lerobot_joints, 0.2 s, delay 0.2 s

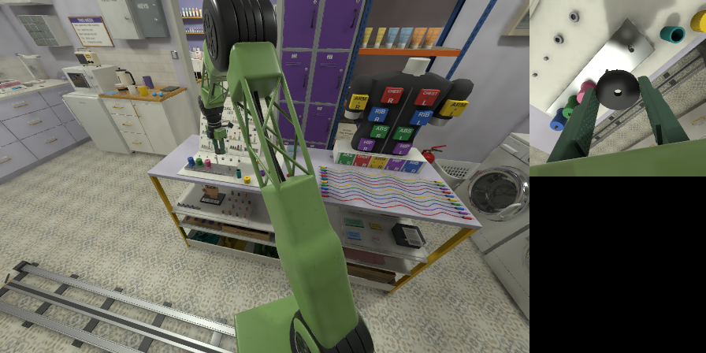R joints -13 35 93 0 52 72, 864 184 995, 0 -1 -100, -86 -51 0, 50. Torso joints 564. Base. Head -16 40. Camera 22 172 1495, 74 -21 -64, -27 -96 0
{"j1.pos": -13.0, "j2.pos": 34.9, "j3.pos": 93.1, "j4.pos": -0.5, "j5.pos": 51.8, "j6.pos": 72.5, "grip.pos": 48, "t1.pos": 563.8, "forward.pos": 0.0, "left.pos": 0.0, "turn_left.pos": 0.0, "pan.pos": -15.6, "tilt.pos": 39.9}

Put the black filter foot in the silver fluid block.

{"j1.pos": -14.4, "j2.pos": 37.0, "j3.pos": 90.4, "j4.pos": -0.3, "j5.pos": 52.5, "j6.pos": 72.9, "grip.pos": 43, "t1.pos": 563.9, "forward.pos": 0.1, "left.pos": 0.1, "turn_left.pos": 0.0, "pan.pos": -15.7, "tilt.pos": 39.9}
